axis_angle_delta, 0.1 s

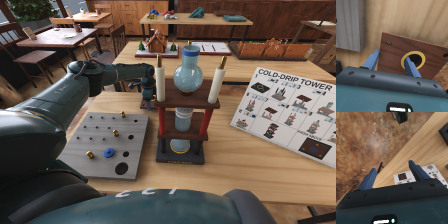R 338 -349 1105, -1 1 -100, 21 98 1, 88. L 584 395 754, 0 0 -100, 92 40 0, 65. Base. Head 27 45. Camera 102 37 1274, 63 32 -70, 45 -89 0

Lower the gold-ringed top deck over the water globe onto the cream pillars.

right position: 0.0 0.0 0.0
left position: 0.0 0.0 0.1; gripper: 5.7
base: 0.0 0.0 0.0
